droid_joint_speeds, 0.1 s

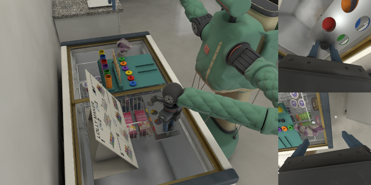R joints -11 117 24 103 119 -94 23, 632 -554 273, 0 0 -100, 0 -100 0, 110. L joints 129 72 -123 122 -79 87 163, 613 408 63, 0 0 -100, -89 -45 0, 36. Torso joints 475. Base. Camera 967 1026 906, -24 -70 -67, -95 32 0

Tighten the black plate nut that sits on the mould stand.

[0.00, 0.00, 0.00, 0.00, 0.00, 0.00, 0.00, 0.00, 0.00, 0.00, 0.00, 0.00, 0.00, 0.00, 0.00, 1.00, 0.000, 0.000, 0.000, 0.00]
